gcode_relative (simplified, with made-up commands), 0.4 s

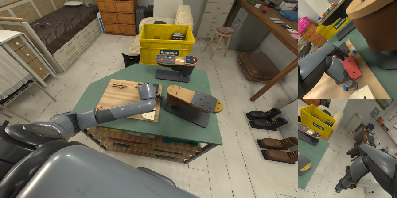R 505 -335 1282, 0 0 -100, 100 0 0, 96, tips 17 -13 122, 29 106 123, 6 107 125, -18 107 121. L 552 171 768, 0 1 -100, -98 -21 -1, 87, tips 17 5 124, 28 -99 125, 6 -98 125, -13 -40 67. Base. Head 21 53. Camera 120 27 1365, 57 22 -79, 36 -93 0

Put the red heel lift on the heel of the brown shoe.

T2 G91 G1 X0.1 Y-0.1 Z-10.9 A0.0 B0.0 C0.0 S86.4
